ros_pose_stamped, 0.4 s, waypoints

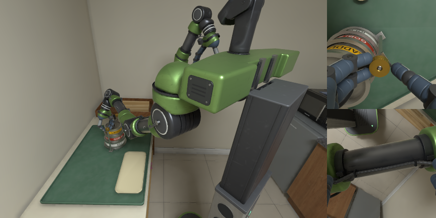R 275 -197 1513, 0 0 -100, 100 0 0, 126, tips 0 -75 146, 12 74 147, -12 74 147. L 719 219 1044, 0 0 -100, -10 100 0, 25, tips 0 21 145, 12 -20 147, -12 -21 147. Base. Camera -204 534 1697, 65 -59 -48, -66 -75 3
right_pose: {position: {x: 0.2753, y: -0.1971, z: 1.5132}, orientation: {x: -0.707, y: -0.707, z: 0.001, w: 0.001}}
right_gripper: {position: 0.1261}
right_thumb: {thumb_x: 0.0000, thumb_y: -0.0749, thumb_z: 0.1456}
right_index: {index_x: 0.0115, index_y: 0.0737, index_z: 0.1467}
right_middle: {middle_x: -0.0115, middle_y: 0.0737, middle_z: 0.1467}
left_pose: {position: {x: 0.7191, y: 0.2187, z: 1.0438}, orientation: {x: 0.048, y: -0.999, z: 0.000, w: 0.000}}
left_gripper: {position: 0.0247}
left_thumb: {thumb_x: 0.0000, thumb_y: 0.0213, thumb_z: 0.1453}
left_index: {index_x: 0.0115, index_y: -0.0202, index_z: 0.1467}
left_middle: {middle_x: -0.0115, middle_y: -0.0207, middle_z: 0.1468}
base: {forward: 0.0000, left: 0.0000, turn_left: 0.000}

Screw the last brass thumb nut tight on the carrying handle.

right_pose: {position: {x: 0.2755, y: -0.1974, z: 1.5131}, orientation: {x: -0.707, y: -0.707, z: 0.001, w: 0.001}}
right_index: {index_x: 0.0115, index_y: 0.0736, index_z: 0.1468}
right_middle: {middle_x: -0.0115, middle_y: 0.0736, middle_z: 0.1468}
left_pose: {position: {x: 0.7206, y: 0.2191, z: 1.0430}, orientation: {x: -0.037, y: -0.999, z: 0.004, w: -0.002}}
left_gripper: {position: 0.0050}
left_thumb: {thumb_x: 0.0000, thumb_y: 0.0180, thumb_z: 0.1454}
left_index: {index_x: 0.0115, index_y: -0.0169, index_z: 0.1460}
left_middle: {middle_x: -0.0115, middle_y: -0.0170, middle_z: 0.1462}
base: {forward: 0.0001, left: -0.0001, turn_left: 0.000}
